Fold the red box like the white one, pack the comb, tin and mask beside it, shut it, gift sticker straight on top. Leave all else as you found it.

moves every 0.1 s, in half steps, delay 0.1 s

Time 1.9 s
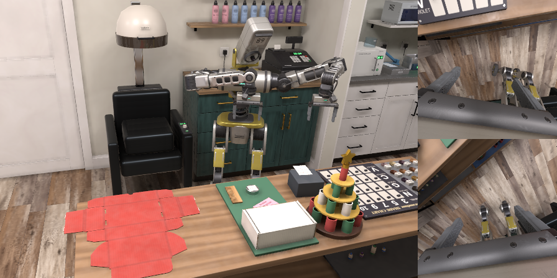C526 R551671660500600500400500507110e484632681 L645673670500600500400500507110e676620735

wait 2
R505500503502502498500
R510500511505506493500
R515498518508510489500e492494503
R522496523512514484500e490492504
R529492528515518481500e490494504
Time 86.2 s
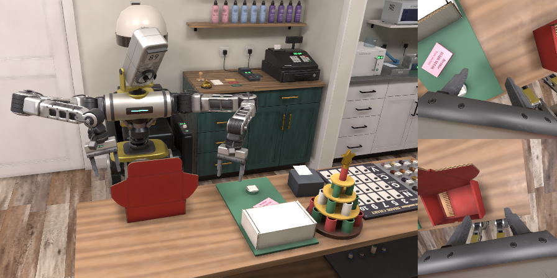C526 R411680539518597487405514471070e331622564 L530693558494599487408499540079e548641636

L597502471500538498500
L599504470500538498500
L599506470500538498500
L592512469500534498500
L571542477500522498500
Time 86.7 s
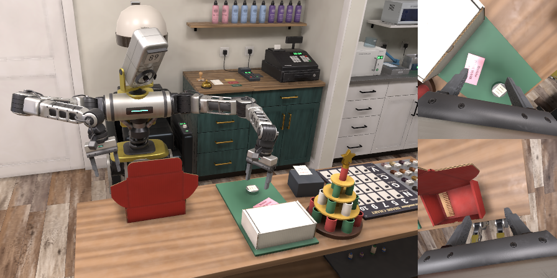C526 R411680539518597487405514471070e331622564 L557694551490599490427499569079e546643628

L548566484
L525550492
hold
hold
hold
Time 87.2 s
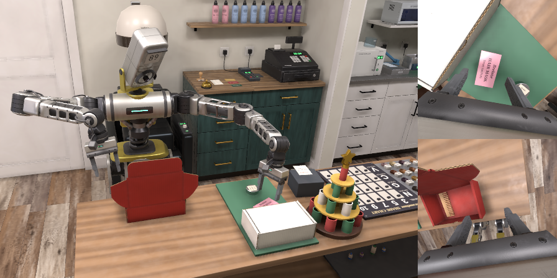C526 R411680539518597487405514471070e331622564 L566704548490599491432500573079e542648619

L500524502500500500497
L498548502500500500496e503512504
L498558502
L500552502
L500544500
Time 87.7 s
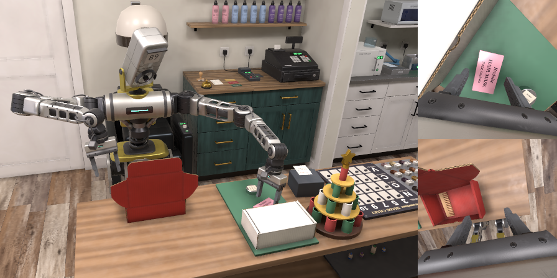C526 R411680539518597487405514471070e331622564 L565715549490599491432500573075e542651619

L500530500
L500516500
hold
hold
L500498500500500500497
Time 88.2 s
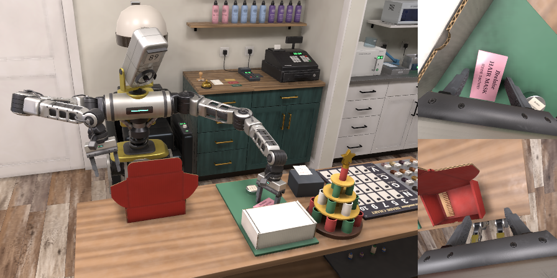C526 R411680539518597487405514471070e331622564 L565719549490599491432500573075e542653619

L500500500500500500496
L500500500500500500497
hold
L500500500500500500497
hold
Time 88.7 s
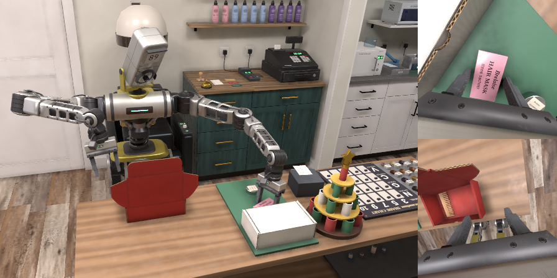C526 R411680539518597487405514471070e331622564 L565719549490599491432500573066e542653619

L500500500500500500497
hold
L500500500500500500497
hold
L500500500500500500497
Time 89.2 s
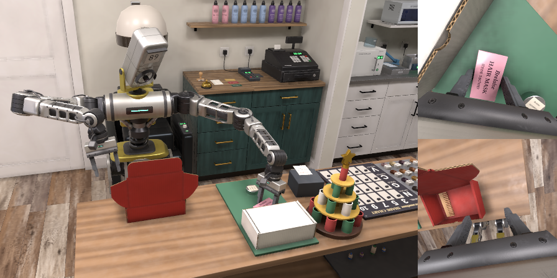C526 R411680539518597487405514471070e331622564 L565719549490599491432500573060e542653619

hold
L500500500500500500497
hold
L500500500500500500497
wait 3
L500456500
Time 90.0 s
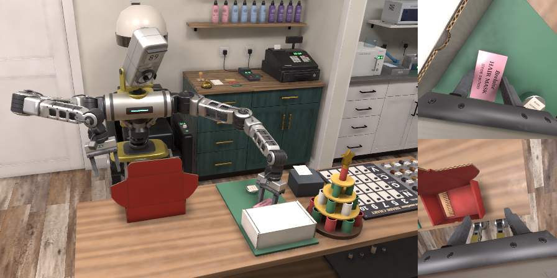C526 R411680539518597487405514471070e331622564 L565719549490599491432500573054e542653619

L494414501
L475404506500494500500
L452422514500484500500e517460544
L428450521500476500500
L411476528500470500500
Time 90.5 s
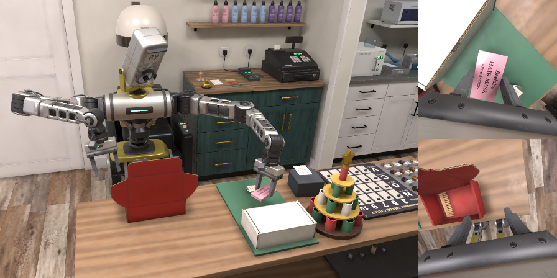C526 R411680539518597487405514471070e331622564 L560701550491599490428500569054e545645625

L403490527500466502500
L401494528500464502500
L401494528500466502500
L399494528500466502500
L401496528500466502500e501492506
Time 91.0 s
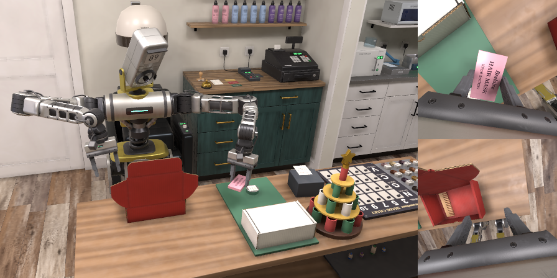C526 R411680539518597487405514471070e331622564 L535697557494599487410501545054e548644636

L401496528500466502500e497484494
L401494528500464500500e496488485
L401494526502464500500e491490471
L399496516502466502500e484490452
L399498504500466502500e478484441
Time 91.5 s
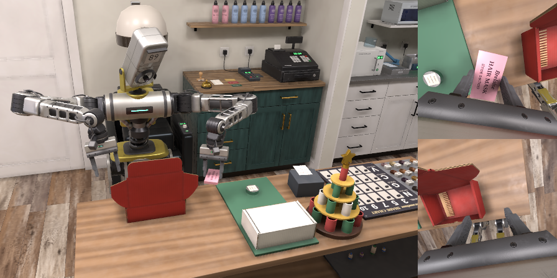C526 R411680539518597487405514471070e331622564 L508696565499599486401501514054e547641633

L400500485500466502500e468482424
L404500471500464502500e451482409
L405500460500464502500
L408502458500468500500
L408502456500478500500
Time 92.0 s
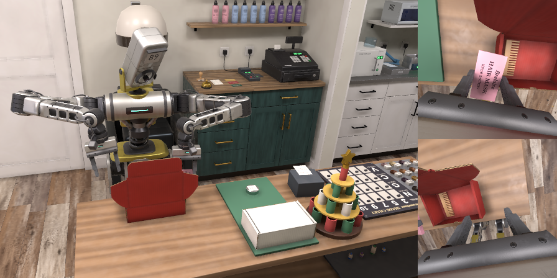C526 R411680539518597487405514471070e331622564 L481696560503599487402500481054e537636612

L408500454498488500500
L408500454498494502500e423494435
L408502456e420496442
L408506456e417504446
L410514457e414506453
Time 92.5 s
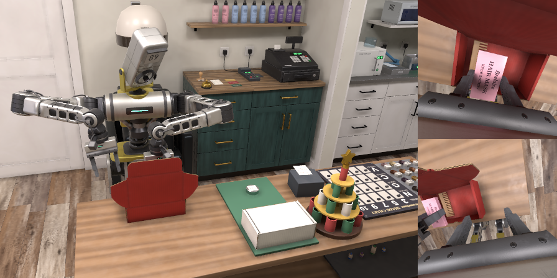C526 R411680539518597487405514471070e331622564 L454696547504599487405500470054e511636589

L428542465e427522463
L449570474
L475590486
L493594495
L500568502
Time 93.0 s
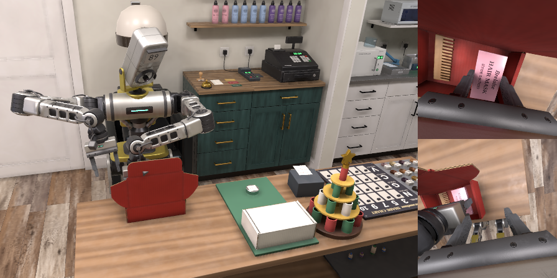C526 R411680539518597487405514471070e331622564 L439713539504599487405500470054e498646582

L502534502
L502518500
L502516500
L500510500
L500502500500500500509
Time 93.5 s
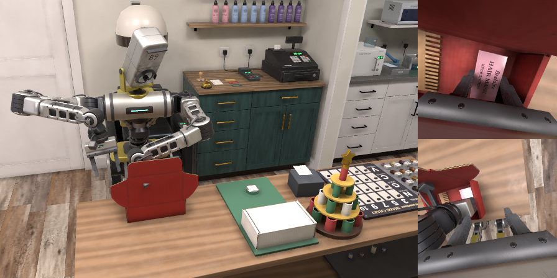C526 R411680539518597487405514471070e331622564 L439721540504599487405500470054e498650582

hold
hold
hold
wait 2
L500458500e502468502
L500414500
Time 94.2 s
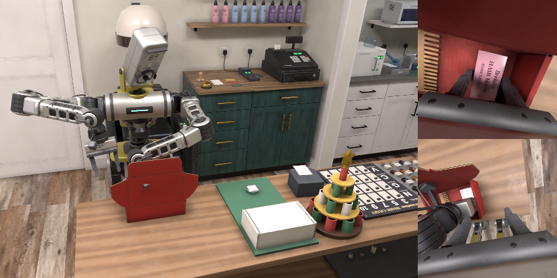C526 R411680539518597487405514471070e331622564 L439721540504599487405500470063e498650582

L500394500
L507402505
L542436520
L579472536500502500517
L596490546500508500500e593490548
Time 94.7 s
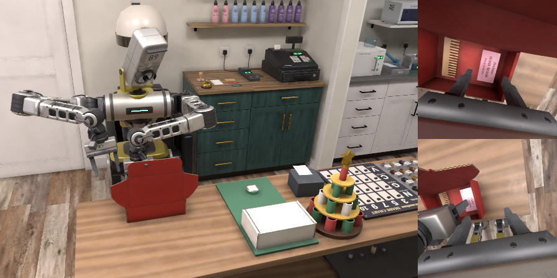C526 R411680539519597487405514471070e331622564 L445698542504599486404500470063e508637587

L597492547502516500500e592488558
L597492547502522498500
L597492549500524498500
L599490547500524500500
L597490547502524500500
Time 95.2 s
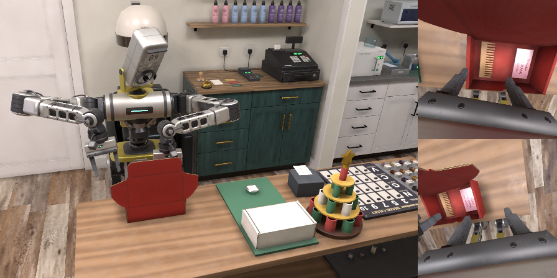C526 R411680539519597487405514471070e331622564 L471696556502599485401500487080e532636606

L596490546502524500500
L598492543502524500500e556504596
L599494539500522500500
L602496532500522498500
L605498526502524498500
